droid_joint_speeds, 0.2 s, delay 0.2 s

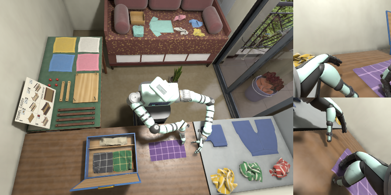R joints 99 -9 -89 73 75 -102 139, 420 225 13, 5 1 -100, 100 6 5, 30, tips 13 18 104, 18 61 105, 3 61 105. L joints 6 71 -12 104 142 -22 -20, 502 319 48, 21 -75 -63, -96 -2 -29, 81, tips 12 11 103, 18 -89 104, 4 -90 105. Torso joints 165. Base. Camera 715 -296 1580, -44 13 -89, 10 99 9

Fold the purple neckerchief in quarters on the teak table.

[0.00, 0.00, 0.01, -0.03, -0.01, 0.03, -0.04, 0.76, 0.000, 0.000, 0.000, 0.000, -0.011, 0.000, 0.000, -0.009, 0.000, 0.01, 0.00, 0.00, 0.00, 0.00, 0.00, 0.00, 0.00, 0.000, 0.000, 0.000, 0.000, 0.000, 0.000, 0.000, 0.000, 0.000, 0.000, 0.000, 0.000, 0.00]
